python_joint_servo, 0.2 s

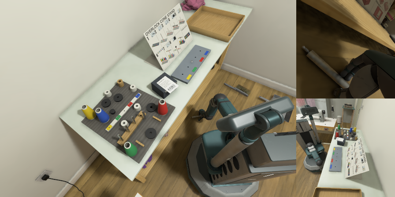R joints -1 103 77 -37 -4, 531 24 15, 0 -4 -100, 100 8 0, 29, tips 15 25 124, 21 69 125, 4 69 125. Torso joints 207. Base. Camera -231 465 1636, 55 7 -83, -5 -99 -11
arm.servo_j([-0.023, 1.793, 1.350, -0.644, -0.066])
arm.gripper.move(0.029)
arm.move_thumb(0.015, 0.025, 0.124)
arm.move_index(0.021, 0.069, 0.125)
arm.move_middle(0.004, 0.069, 0.125)
torso.move(0.207)
base.move(0.000, 0.000, 0.000)

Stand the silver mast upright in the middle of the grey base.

arm.servo_j([-0.030, 1.793, 1.353, -0.650, -0.058])
arm.gripper.move(0.030)
